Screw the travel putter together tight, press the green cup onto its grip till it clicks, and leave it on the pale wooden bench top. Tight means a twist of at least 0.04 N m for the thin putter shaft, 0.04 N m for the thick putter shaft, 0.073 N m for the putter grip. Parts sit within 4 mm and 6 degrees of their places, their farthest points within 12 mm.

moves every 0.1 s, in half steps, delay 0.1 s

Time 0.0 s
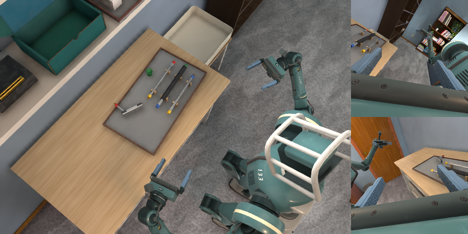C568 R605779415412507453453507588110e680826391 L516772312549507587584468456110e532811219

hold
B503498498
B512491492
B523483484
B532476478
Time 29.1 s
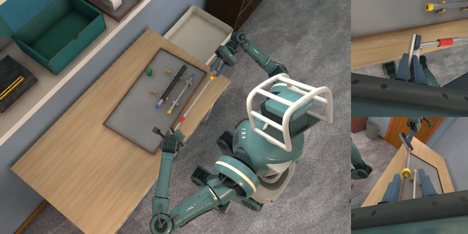C568 R563801433444528422431432525037e653819443 L516823357514588546576461551007e502780256

R490514482499502502490
R486516477
R486514474499500502500
R488510478
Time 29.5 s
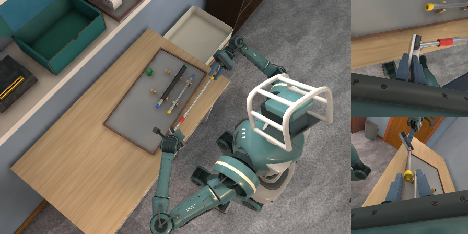C568 R561804429443527423432432526027e653821441 L516823357514588546576461551007e502780256

R490506482
R493504488
R494502494497502498487
R497502498488506485500
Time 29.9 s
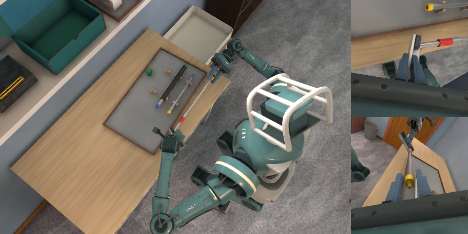C568 R558805425443527422432432527023e652823440 L516823357514588546576461551007e502780256

R500500500477510469500
R500500500463516447500
R500500500452522431496
R503500499446526425505
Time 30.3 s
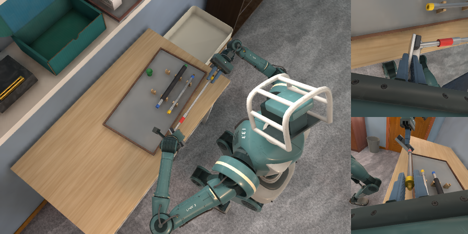C568 R558805425443526422420463546018e653821441 L516823357514588546576461552007e502781257

R503500499445526422500
R503502499445524422500
R500500500444524424506
R500500500444524424505
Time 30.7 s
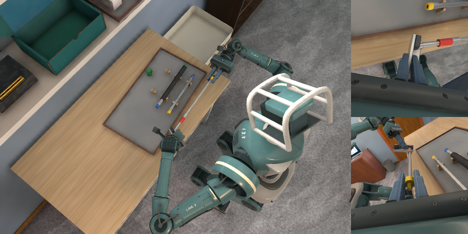C568 R558805425442527423430532563018e657815445 L516823357515588546576461551007e502781257

R501500498445524422500
R501500498445524422500
R501500498443526423500
R501500498444526424500
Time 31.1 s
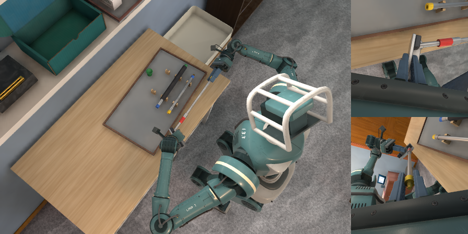C568 R558805425443527423477585547018e660809449 L516823357515588546576460551007e502780256

R501498498444524424500
R498500499444524424500
R498500499446524425500
R501500498454522435500
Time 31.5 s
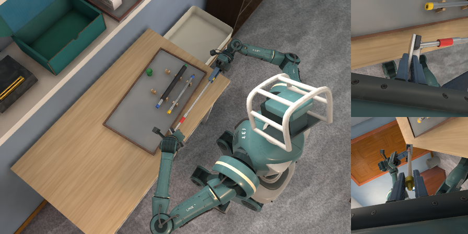C568 R558805425443526422535593506018e662802452 L516823357515587546577460551007e502780256

R501500498466518450500
R501500498481510471500
hold
hold
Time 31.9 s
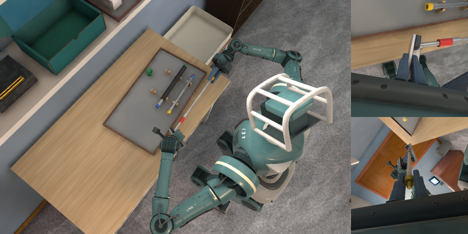C568 R558805425442526423560578482018e663799453 L516823357515587546576460551007e502780256

R494502491500500500490 L494500494503498502500
R486506481502500501500 L486504484
R472510466505498503500 L473510468506498506500
R461514449507498504500 L461516453507498507500
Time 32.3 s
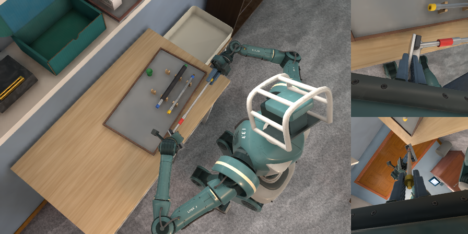C568 R556806423442527423559579482017e662800453 L514824354513587547577461551007e503780254

R454520435507498507500 L451522440509498508500
R445522427509496508500 L443526433510498511500
R443522423508496510500 L441526429511496512500
R443522423508496510500 L441526429510498511500
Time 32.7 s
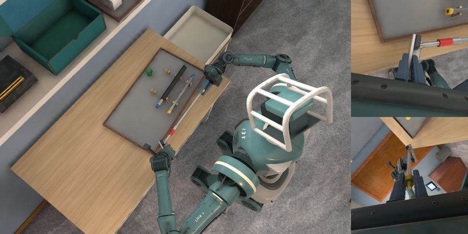C568 R545811408441528424555583489017e652806452 L502830341507584554578462549007e513772240

R443522423508496510500 L441526429510498511500
R443522423511496509500e429532481 L441526429511496509500
R444522424509498508500 L443526430511496509500
R447524428508498510500 L445526434510498511500
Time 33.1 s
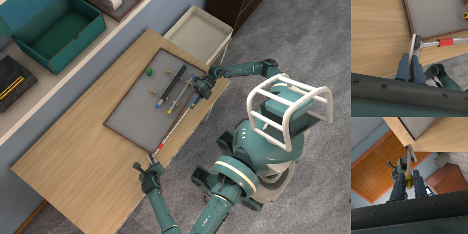C568 R532816392440530425549587496017e638813449 L489836325500580560580464548007e523763232

R457526441506496509500 L455528447506498509500
R467524455504496505500 L468526461506498506500
R481522474503498502500 L482522476
R491520487 L494518491
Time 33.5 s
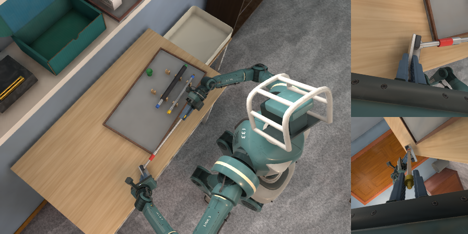C568 R523821380440530426544590501017e626817444 L479843314495577564582466547007e526761231

R499518497 L500514500
R500512500 L502508504
L502502504503500499500
hold
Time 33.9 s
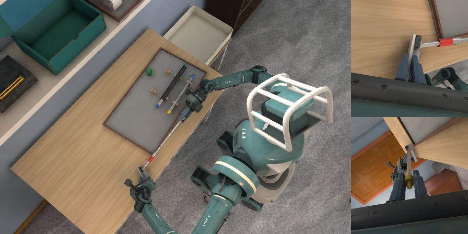C568 R522824379440530426543590501017e625819443 L478845313494576564582467547007e525762231

hold
L502504504498500499514
hold
L502502501501500498500
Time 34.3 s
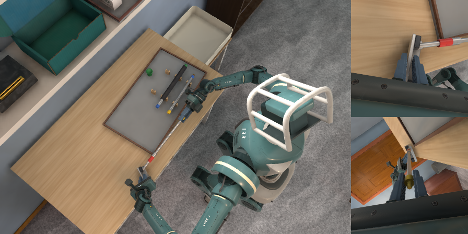C568 R522824379440530426543590502017e625819443 L479846314493577564582468547016e525762231

hold
hold
L500492500
L502482501
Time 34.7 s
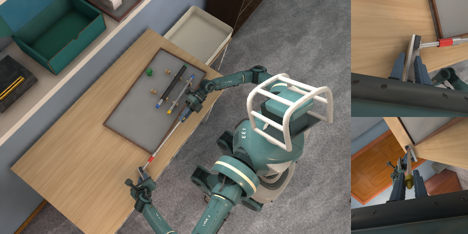C568 R522824379440530426543590502017e625819443 L479845313494576564582467547021e525763231

L508468510501508503500e513498491
L515458521502516504511
L528452542506528506500
L538454555507538512500
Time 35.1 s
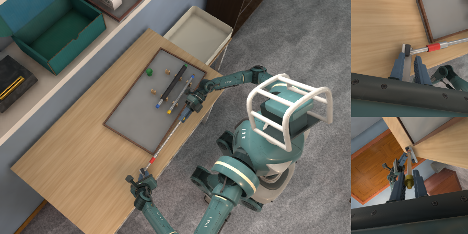C568 R522824379440530426543590502017e625819443 L481838317497576565586469540021e527762230

L546462570510544514500
L550470577512548515500
L552476581512546515500
L555482585514544516500
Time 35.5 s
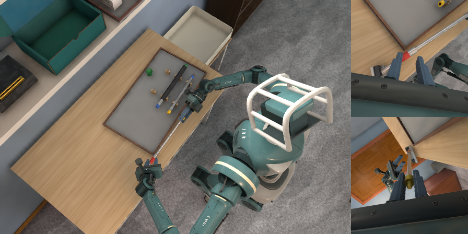C568 R522824379441530425543590502017e625819443 L491830332513571569597477506032e523765233

L556484586516542515500
L558486587517542514500
L557488584519542515500
L557490584521540516500
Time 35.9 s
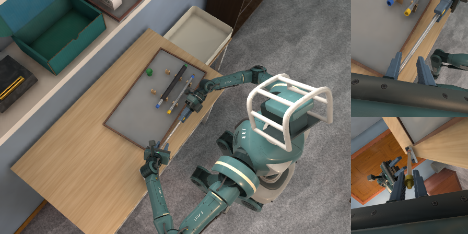C568 R522824379441530425543590502017e625819443 L504826352528565571595490471032e513773241

L555494581521538516500e458534558
L552496574520534513500
L544502564517528511500
L536510552513520509500
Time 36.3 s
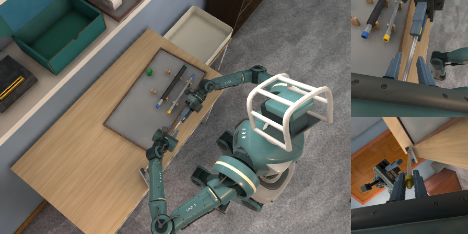C568 R522824379441530425543590502017e625819443 L516825369541557571583507445032e503781254

L527512539508510505500
L517514525
L509512515500500500500
L506508509500500500468
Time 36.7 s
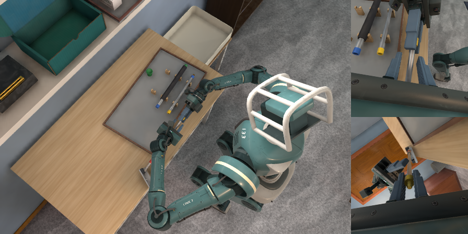C568 R522824379441530425543590502017e625819443 L522828376544555571579513440032e500787262

hold
hold
hold
hold
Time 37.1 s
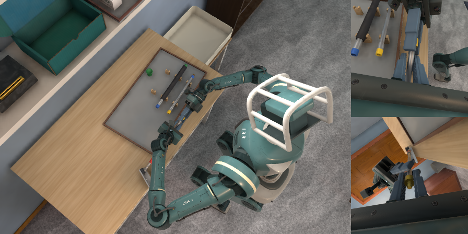C568 R522824379440530426543590502017e625819443 L523828377545555570579513440011e500787264

hold
hold
hold
R501500498498500499514
hold
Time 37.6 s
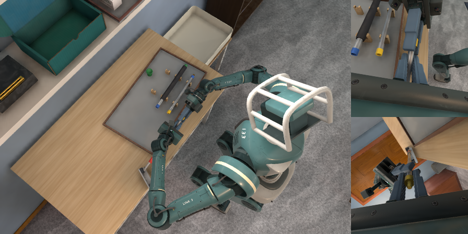C568 R522824379440530426543590502017e625819443 L522828377544555571580512441010e500787263

R500500500
hold
R500500504
R500500512
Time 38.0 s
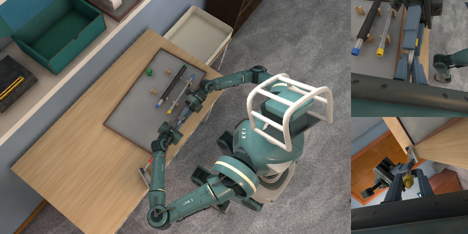C568 R522824379440530426544590501031e625819443 L522828377544555571580513441010e500787263

R500500526
R500500540
R500502552500502496500
R500504562500506488500
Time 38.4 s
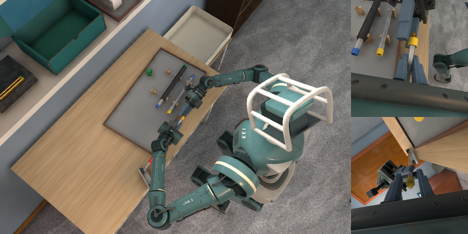C568 R522824386440530426544590501031e627818444 L522828377544555571580513441010e500787263

R503506566499514483500
R506510565499520476500
R509512563500524471500 L500500500
R513512561498528470500
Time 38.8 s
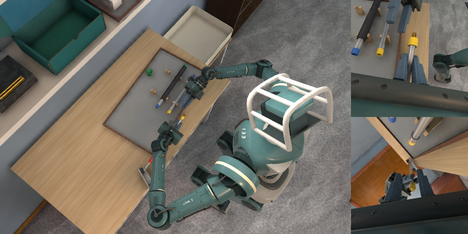C568 R523826401437540433557582494031e631814448 L522828377544555571580513441010e500787263

R518514561499530468500
R519514560498532470500
R518514557497532472500
R518516554497532472500
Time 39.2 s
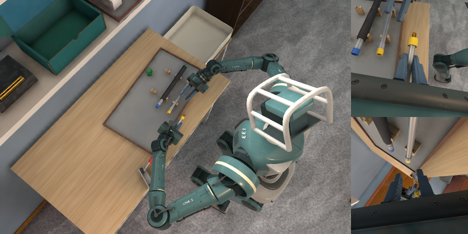C568 R527829414433553448571567477031e637806453 L522828377544555571580513441010e500787263

R515514547497532475500
R509514537498530477500
R505512525499522483500
R504508517499516490500
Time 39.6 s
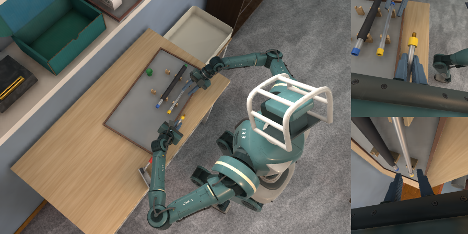C568 R530832424434565462574553459031e640801456 L522828377544555571580513441010e500787263

R502506508499508494500
R501502503
hold
hold
R497504498
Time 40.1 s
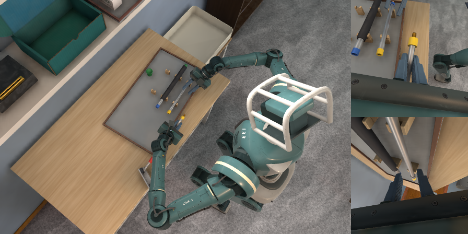C568 R531833425434567465574550455031e640801456 L522828377544555571580513441010e500787263

R492510495
R485516490
R478520486
R474524485502502501500
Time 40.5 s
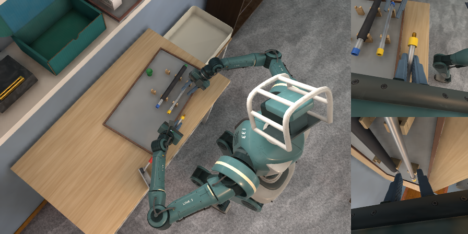C568 R529834424434567465574550455031e638802456 L522828377544555571580513441010e500787263

R474526485
R477524488500500500500
R479520489
R482516491
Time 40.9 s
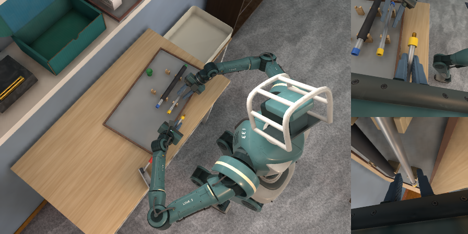C568 R523840421434567466574550455031e633806453 L522828377544555571580513441010e500787263

R487512494
R491510496
R495506497
hold
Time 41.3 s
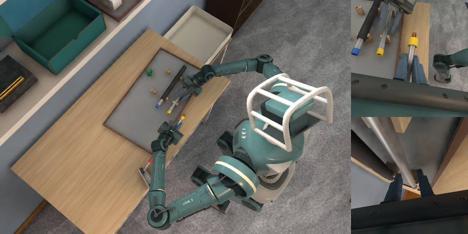C568 R520843420434567466574550455031e629807452 L522828377544555571580513441010e500787263

hold
R500500500500500500469
hold
hold
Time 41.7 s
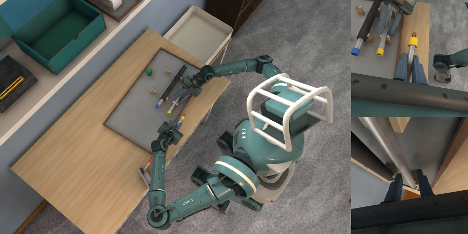C568 R520843420434567466574550455026e629808452 L522828377544555571580513441010e500787263

hold
hold
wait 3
R500494500
R500486500
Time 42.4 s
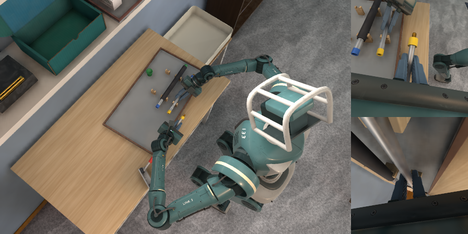C568 R520843420434567466574550455012e629808452 L522828377544555571580513441010e500787263

R502472501
R507462500501502498500
R514454500503504495500
R524448499505504492500
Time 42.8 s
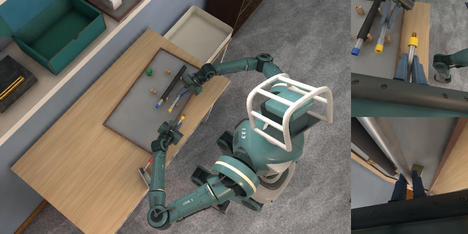C568 R521838419434567466574550454012e629806453 L522828377544555571580513441010e500787263

R537444498508504491500
R550444496509506489500
R556450494510506488500
R559452493510506488500
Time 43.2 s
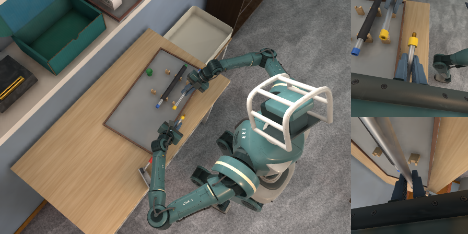C568 R529826419437573473575547454012e632799457 L522828377544555571580513441010e500787263

R558458487509508487500e510460514
R556464479510508485500
R544474472510506485500
R529484469509506489500
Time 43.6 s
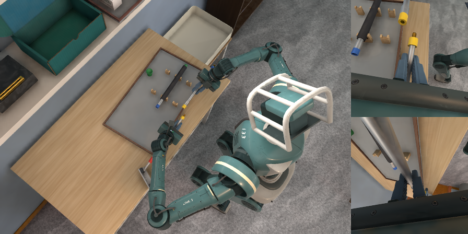C568 R542816415444581482577543453012e635791460 L522828377544555571580513441010e500787263

R511494472507504493500
R501500477503502495500
R495502485
R495502492
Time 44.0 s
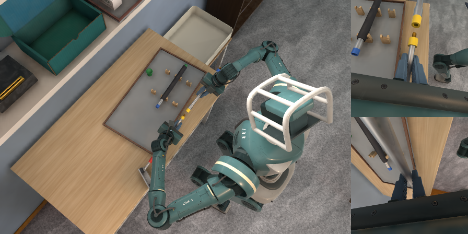C568 R545814409449585489578541452012e629790460 L522828377544555571580513441010e500787263

hold
R498500499
hold
R500500500
hold
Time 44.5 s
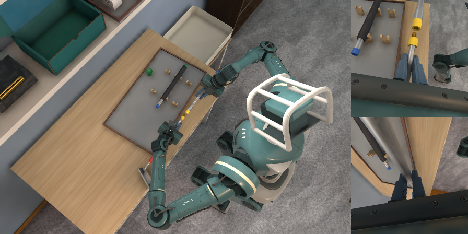C568 R544814408449585488578540452012e628790459 L522828377544555571580513441010e500787263

R498502496501502498500
R495502492
R492502490
R490504489502500501500
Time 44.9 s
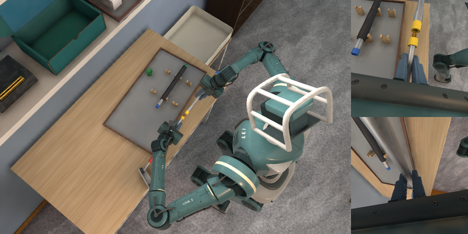C568 R544815407450586489578540452012e626790459 L522828377544555571580513441010e500787263

R490504489
R492504490
R494504491
R495502492
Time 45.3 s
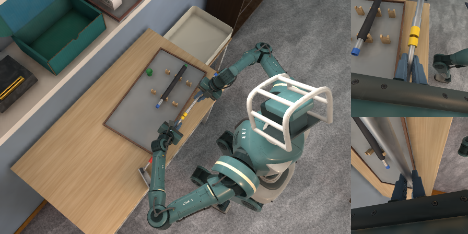C568 R542816405449586490578541452013e623791458 L522828377544555571580513441010e500787263

hold
hold
hold
R498500496500500500510
R498500496500500500508
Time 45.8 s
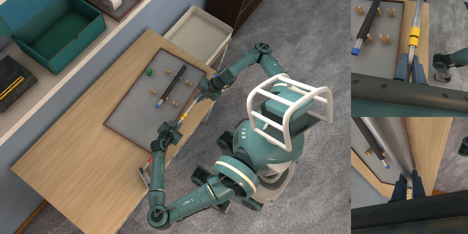C568 R541816405449586490578541452012e622792458 L522828377544555571579513441010e500787263

R499500497
hold
R498504499501500498500
R492510497504502498500
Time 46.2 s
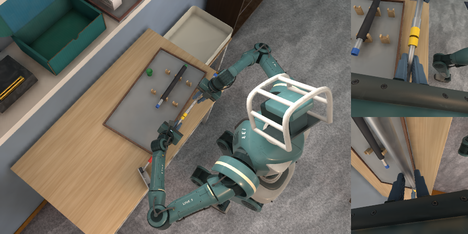C568 R541816404449586490578540452020e621792457 L522828377544555571579513440010e500787264

R487518494508506495500
R482526491512506493500
R479528491514506493500
R478528490514508493500
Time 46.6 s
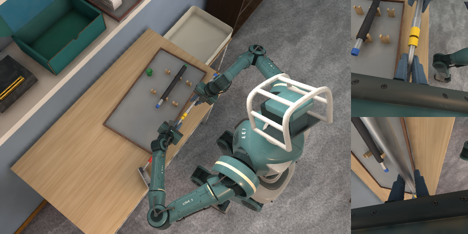C568 R538821403453588498578540452020e615793455 L522828377544555571579513441010e500787264

R480526490512506493500
R487520491509504494500
R488512497507504497500
R488502504
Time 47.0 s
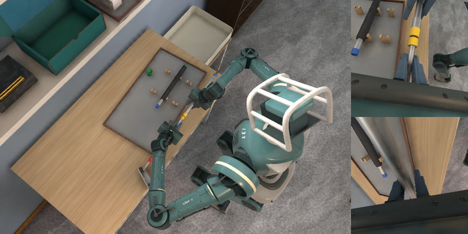C568 R534826401458590507578540452020e606794451 L522828377544555571579513440010e500787264

R492488502
R499472490500500500500
R505460482
R506458480e479474496
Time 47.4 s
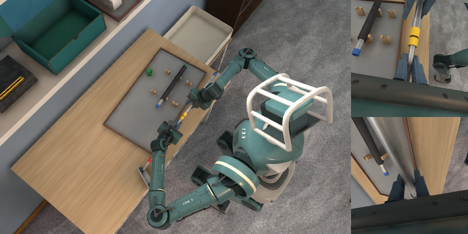C568 R533823400458590508578540452021e603793450 L522828377544554571580513441010e500787263

R510472480e487484499
R518492483e495514492
R518512490e507532493
R507530507
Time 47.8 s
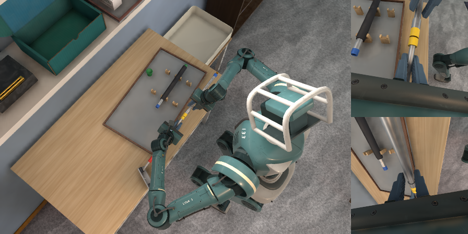C568 R536819396458590508578540452020e600791449 L522828377544555571579513440010e500787264

R498538518
R496542521
R490528520
R481506519
